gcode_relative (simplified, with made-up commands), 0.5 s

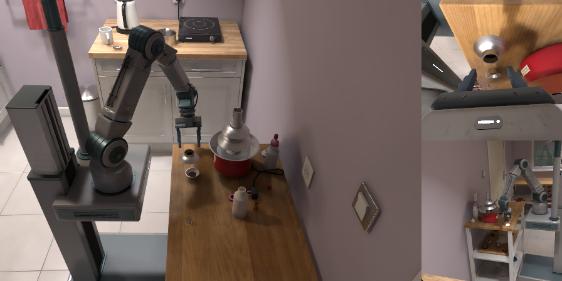R 339 205 72, 8 -58 -81, 99 14 0, 70. Base. Camera 383 -883 975, 3 78 -63, 100 -1 4

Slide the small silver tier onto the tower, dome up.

G91 G1 X-0.6 Y0.0 Z-30.9 A0.0 B0.0 C0.0 S69.6
